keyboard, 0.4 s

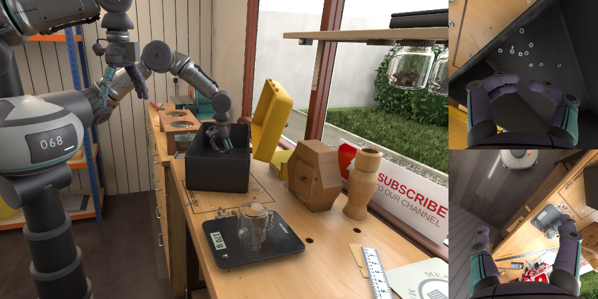R -183 104 511, 0 100 0, 46 0 89, 83, tips 0 -50 96, 8 49 97, -8 49 97. L -2 343 832, 0 100 0, -73 0 68, 11, tips 0 12 82, 8 -10 83, -8 -12 85. Camera 462, 1 37 93, 100 -3 0

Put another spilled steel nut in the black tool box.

L> d1 r20 s61 q37 z2 thumb 0 0 1 index 0 0 1
